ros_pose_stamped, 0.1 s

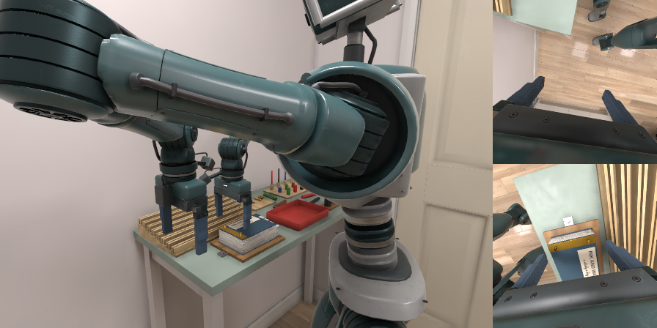R 330 -135 100, 2 -1 -100, 87 -49 2, 110. L 334 150 181, 0 0 -100, -87 49 0, 110. Base. Camera 62 627 452, 27 -93 -23, -96 -28 -1
right_pose: {position: {x: 0.3299, y: -0.1349, z: 0.1001}, orientation: {x: 0.863, y: 0.505, z: 0.005, w: 0.006}}
right_gripper: {position: 0.1100}
left_pose: {position: {x: 0.3340, y: 0.1505, z: 0.1812}, orientation: {x: -0.507, y: 0.862, z: 0.000, w: 0.002}}
left_gripper: {position: 0.1100}
base: {forward: 0.0000, left: 0.0000, turn_left: 0.000}

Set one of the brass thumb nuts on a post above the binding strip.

right_pose: {position: {x: 0.3448, y: -0.1802, z: 0.1250}, orientation: {x: 0.861, y: 0.508, z: 0.001, w: 0.006}}
left_pose: {position: {x: 0.3339, y: 0.1503, z: 0.1816}, orientation: {x: -0.507, y: 0.862, z: 0.000, w: 0.002}}
base: {forward: -0.0002, left: 0.0001, turn_left: 0.000}
